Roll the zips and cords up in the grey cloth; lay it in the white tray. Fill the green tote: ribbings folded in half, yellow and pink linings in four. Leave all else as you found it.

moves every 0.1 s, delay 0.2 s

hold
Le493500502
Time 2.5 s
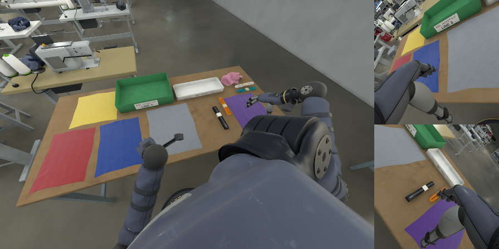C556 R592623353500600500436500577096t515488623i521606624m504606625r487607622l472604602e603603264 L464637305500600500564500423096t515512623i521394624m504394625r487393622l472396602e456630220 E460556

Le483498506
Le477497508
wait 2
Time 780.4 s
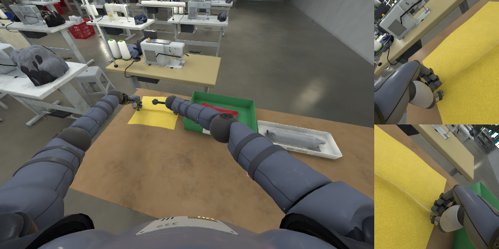C552 R484651394500600504516496599006t516539622i521558624m504562624r487557622l473559609e531580310 L419651404501600504479504402008t516463623i521441624m504439625r487444622l473442609e409587302 E500552

R500500500t501511496i500493498m500496499r500498500l500498500 L500499500i500507498r500501500
Rt501506498i499495499 Lm500503499
Rt501504499r500498500l500498500 Lr500502500l500502500
Rt501502500i499495499r500498500l500498500 Lt500494498i499506499
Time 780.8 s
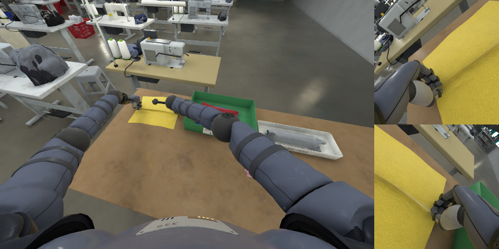C552 R484651394500600503516497599000t515547620i521555624m504558623r487556622l473558609e532580310 L419651404501600503479503402000t516457621i521443624m504444624r487444622l473442609e408587301 E500552

Rt501505498i500494498m500499500 Lt501491497i499507498m500502500
Rr500498500l500498500 Lt501490496i499508498r500501500l500501500
R501500500t502509496i500492497m500497500 Lt501488496i500509497m500503500r500501500l500501500
Rt502509496 L500500500t501488495m500503499r500502500l500502500
hold
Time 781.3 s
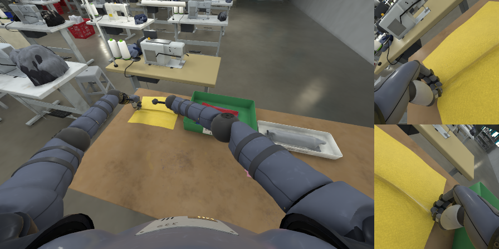C552 R484651394500600503516497599000t515546621i521554625m504556623r487553622l473555609e532580310 L419651404501600503479503402000t516457622i521444625m504445624r487446622l473444609e408587302 E500552

Rt502509497i499491497r500499500 Lt501487495i499510497m500503499r500502500l500502500
Rl499499500
Rt502510496m500498499 Li499510496
Ri499491496r500499500l500498500 Li499511496m500503499r500501500l500501500
R500500500i499490496 Lt501486494
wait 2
R500498500 L500498500m501503499
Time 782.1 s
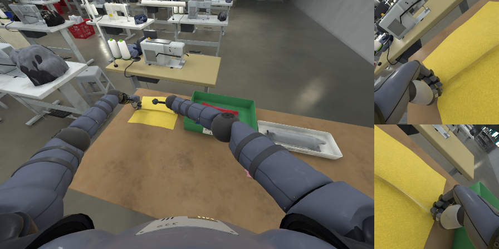C552 R484651394500600503516497599000t514547621i522554625m504554623r487551622l473552609e532580310 L419650404501600503479503402000t516456622i520444625m504446624r487449622l473447609e408587302 E500552

R500495500 L501495500500498500500
R500492500 L501492500500497500500
R500489500 L501490500500496500500m500504498
R499486500500499500500 L501486500
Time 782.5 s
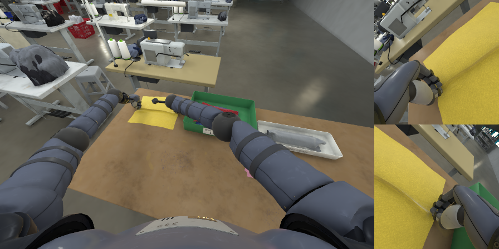C552 R484649394500600503516497599000t514547621i522553625m504554623r487551622l473552609e534579310 L419649404501600503481503402000t516456622i520444625m504446625r487449622l473448609e407587301 E500552

R499486500t501495504i499497501m500498502r500496500l500497500 L501487500500498500500
Rr500500499l500501500 L501493500
Rt501497503m500497501r500501500l500501500 L500498500
Rt501503499i499494498m500499499r500502500
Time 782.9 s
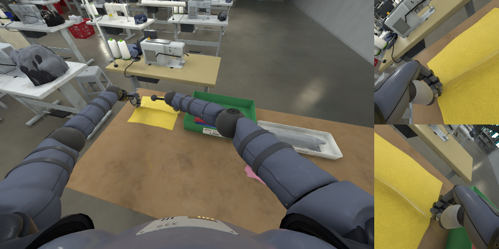C552 R484644394500600503515497599000t514544624i521553627m504553625r487549622l473551609e536577312 L419644404501600503484503401000t516456622i520444625m504447624r487449622l473448609e405586301 E500552

R500500500i500496498m500499499 L500500500
Rt501503499
Rt502504499i500496499m500499500
hold
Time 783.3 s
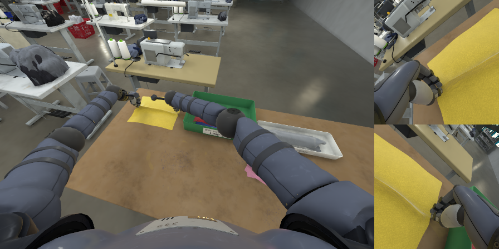C552 R484644394500600503515497599000t514543624i521552626m504552625r487551622l473553609e536577312 L419644404501600503484503401000t516456622i520444625m504447624r487449622l473448609e405586300 E500552

R501500500 L502500500
R504500500t501503499 L504500502 B500500504
R506500500500501500500 L506500503500501500500 B500500509
R507500501 L507499503 B500500514
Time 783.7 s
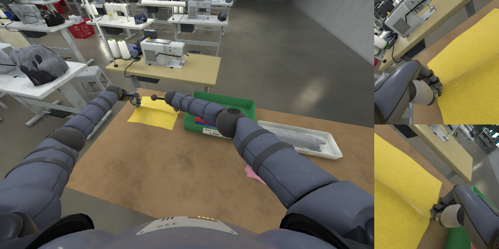C552 R485644394500600503515497599000t514543624i521552626m504552625r487551622l473553609e537577312 L420644404501600503484503401000t516456622i520444625m504447624r487449622l473448609e406586301 E500552

R508499500500502500500 L509500503500502500500 B500500517
R511499500 L511500504500502500500 B500500519
R513500501500502500500t501503499i500497499 L515500506500502500500 B500500519
R516500502500503500500 L517500507500502500500 B500500516
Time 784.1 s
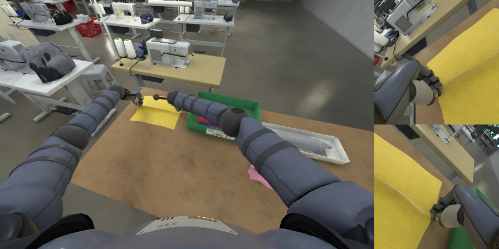C552 R488644394501600503518497598000t514543624i521552626m504552625r487551622l473553609e541577313 L424644406501600503482503402000t516456622i520444625m504447624r487449622l473448609e409585303 E500552

R517500501500503500500 L518500507500503500500 B500500512
R517500500500503500500t501503499 L517499507500503500500 B500500507
R514500500500502500500 L516499506500502500500
R513500500500502500500t501503499i500499499 L514500504500502500500
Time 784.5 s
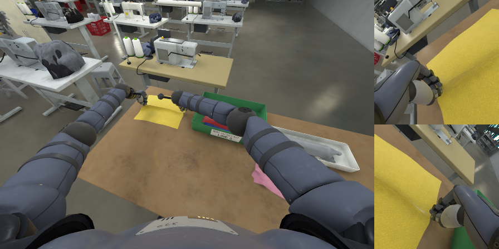C552 R495644394501600503522496598000t514542624i522551626m504552625r487551622l473553609e547578314 L431644409501600503478503402000t516456622i520444625m504447624r487449622l473448609e415584306 E500552

R510500500 L510500503
R506500500t501503499 L506499502
Rt501503499
Rt501503499
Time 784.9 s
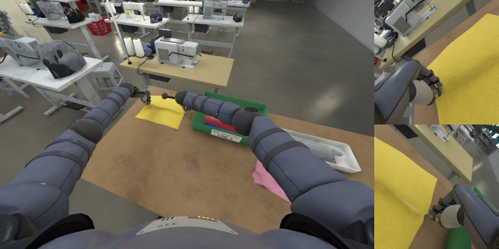C552 R499644395501600504524496597000t514542624i522550625m504552625r487551622l473553609e550578314 L435644410501600503476503403000t516456622i520444625m504447624r487449622l473448609e419584308 E500552

hold
hold
Ri500501500
hold
Rt501503499
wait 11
Rt500503498
hold
hold
R499500501t501502499i501505501r500501500
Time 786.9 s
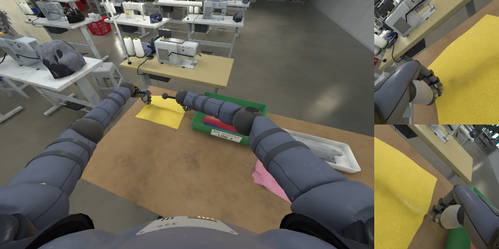C552 R499644395501600503523496597000t513541624i522549625m504552625r487551622l473553609e551578314 L436644410501600503476503403000t516456622i520444625m504447624r487449622l473448609e419584308 E500552

R498501502t501499500i501507502m500502500r500502500l499502500
R497502502t501489500i501514501m500510500r500510500l500508500
R497502502t500494501i501508501m500505501r500506500l500505500
R497502503500499500500t500487501i500510500m500511501r500510500l500510500
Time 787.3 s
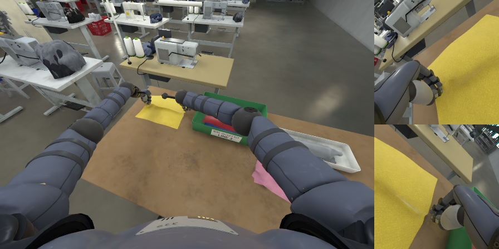C552 R499645395501600503524497597000t514539623i522554627m504554625r487554622l472555609e549578314 L436644410501600503476503403000t516456622i520444625m504447624r487449622l473448609e419584308 E500552

R497502503t500496500i499504499m500503500r500504500l500506500
R497502503t501489500i499512499m500511499r500508500l500509500
R497502503499500500500t501499500i499503499m500502500r500503500l500504500
R497502503t501492500i500509499m500509500r500509500l500509500
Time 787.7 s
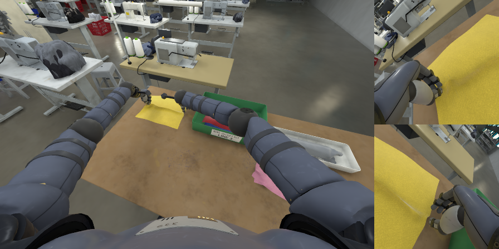C552 R497646397501600503523497597020t514529624i522564626m504563625r487563622l473565609e546578314 L436644410501600503476503403000t516456622i520444625m504447624r487449622l473448609e419584308 E500552

R496502503t500497500i500502500m500503500r500505500l500505500
R497502503t500489500i500511500m500512500r500510500l500512500
R498501503500499500500t500485500i499515500m500515500r500512500l500516500
R497501502m500514500r500512500
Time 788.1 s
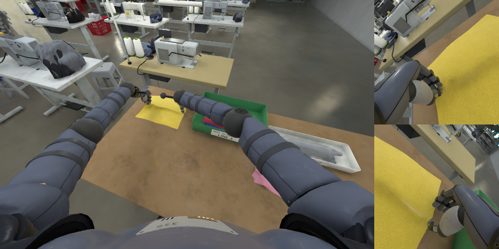C552 R496647398501600502523498597034t514522624i522572626m504571625r487571622l473573610e541578313 L436644410501600503476503403000t516456622i520444625m504447624r487449622l473448609e419584308 E500552

R498502502r500511500l500507499
R498502502l500502499
R498501502l500501500
R498500502
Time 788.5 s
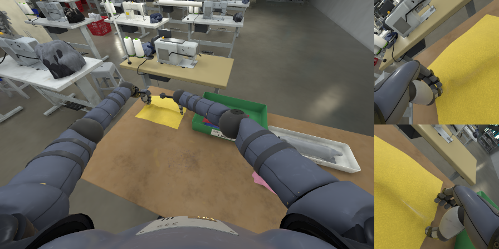C552 R495647399501600502522498598061t515509624i521585625m504585625r487585622l473587609e538578312 L436644410501600503476503403000t516456622i520444625m504447624r487449622l473448609e419584308 E500552

R498501501
R499501501
R500501501
R499502501
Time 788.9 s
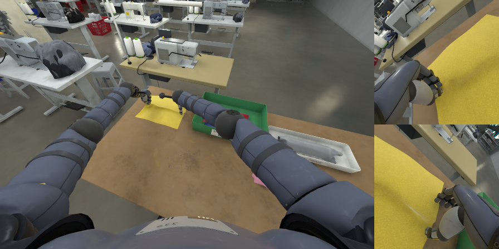C552 R494648400501600502522498598062t515508624i521585625m504585625r487586622l473588609e535578311 L436644410501600503476503403000t516456622i520444625m504447624r487449622l473448609e419584308 E500552

R499504500
R500506500
R501506500
R500505500
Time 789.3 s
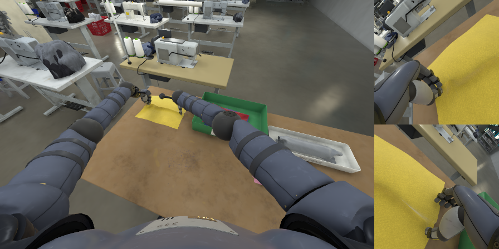C552 R494650400501600502522498598062t515508624i521585625m504585625r487586622l473588610e532578310 L436644410501600503476503403000t516456622i520444625m504447624r487449622l473448609e419584308 E500552

R500504499
hold
hold
R500502500t501499501
